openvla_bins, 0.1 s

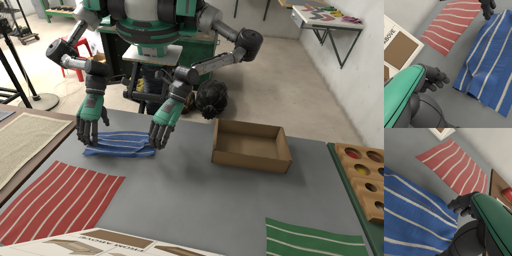R -327 17 760, -6 76 64, -11 63 -76, 95, tips 15 -8 124, 21 102 125, 4 102 125, -13 103 122, -28 101 104. L -100 27 734, -5 77 64, 57 -50 65, 82, tips 15 2 124, 21 -96 126, 4 -95 125, -12 -95 122, -28 -97 106. Base. Camera 1357, 5 -76 -65

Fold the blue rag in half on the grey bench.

128 129 126 128 128 128 205 128 133 128 128 124 128 128 123 128 128 124 128 128 125 130 128 128 128 128 128 128 217 128 128 128 128 128 128 128 128 128 128 128 128 128 128 128 128 128 128
